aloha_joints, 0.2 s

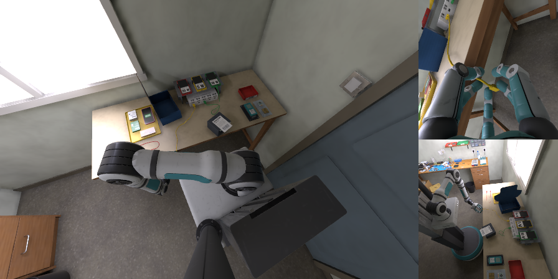R joints -65 68 113 -75 61 17, 388 202 804, 67 -57 -48, -16 51 -84, 35, tips 0 -26 147, 23 -7 147, 15 21 147, -15 21 147, -18 -6 145. Torso joints 766. Base. Camera -2 162 1692, 42 -21 -89, -44 -90 0
[-1.135, 1.184, 1.965, -1.312, 1.071, 0.302, 0.22, 0.000, -0.026, 0.147, 0.023, -0.007, 0.147, 0.015, 0.021, 0.147, -0.015, 0.021, 0.147, -0.018, -0.006, 0.145, 0.766, 0.000, 0.000, 0.000]

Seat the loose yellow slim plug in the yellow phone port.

[-1.132, 1.184, 1.964, -1.314, 1.071, 0.302, 0.22, 0.000, -0.026, 0.146, 0.024, -0.008, 0.147, 0.015, 0.021, 0.147, -0.015, 0.020, 0.146, -0.028, -0.009, 0.148, 0.766, 0.000, 0.000, 0.000]
